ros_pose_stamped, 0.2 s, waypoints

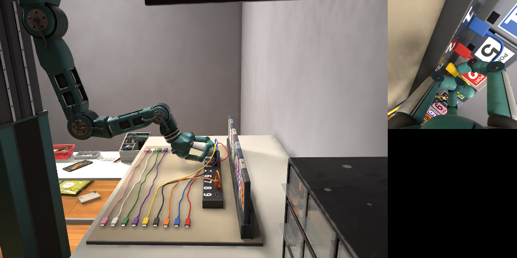R 590 110 55, 90 16 -40, 39 8 92, 26, tips 0 30 106, 16 9 136, -14 8 136. Base. Camera 759 -858 436, -23 93 -27, 97 24 -3
pose: {position: {x: 0.5896, y: 0.1099, z: 0.0546}, orientation: {x: 0.534, y: 0.645, z: 0.419, w: 0.352}}
gripper: {position: 0.0264}
thumb: {thumb_x: 0.0000, thumb_y: 0.0299, thumb_z: 0.1062}
index: {index_x: 0.0156, index_y: 0.0090, index_z: 0.1363}
middle: {middle_x: -0.0145, middle_y: 0.0084, middle_z: 0.1361}
base: {forward: 0.0000, left: 0.0000, turn_left: 0.000}

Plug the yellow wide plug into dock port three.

pose: {position: {x: 0.5896, y: 0.1097, z: 0.0525}, orientation: {x: 0.534, y: 0.645, z: 0.418, w: 0.352}}
gripper: {position: 0.0115}
thumb: {thumb_x: 0.0000, thumb_y: 0.0291, thumb_z: 0.1069}
index: {index_x: -0.0080, index_y: -0.0046, index_z: 0.1146}
middle: {middle_x: 0.0085, middle_y: -0.0048, middle_z: 0.1146}
base: {forward: -0.0001, left: 0.0000, turn_left: 0.000}
